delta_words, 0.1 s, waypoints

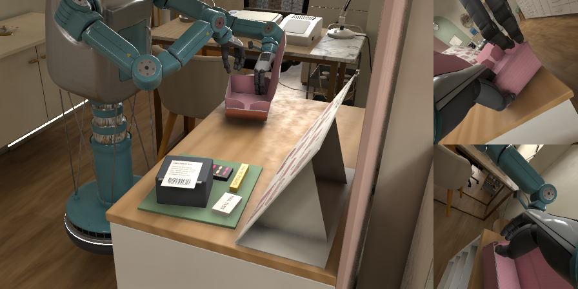R 63 559 1646, 5 100 2, 70 -5 71, 24, tips 15 27 124, 21 67 125, 4 66 125. L 164 642 1641, -3 99 -12, 29 13 95, 1, tips 25 -41 121, 20 -58 126, 2 -55 124. Base. Camera 1486, 0 47 88, 100 -1 0

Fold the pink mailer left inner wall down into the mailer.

R right 4 up 2 away 2 tipnear 1 ccw 10 tipleft 1 close 1t500500500i500500500m500500500 L left 1 down 1 tipaway 0 close 1t502476489i500520492m502508497 B500500500
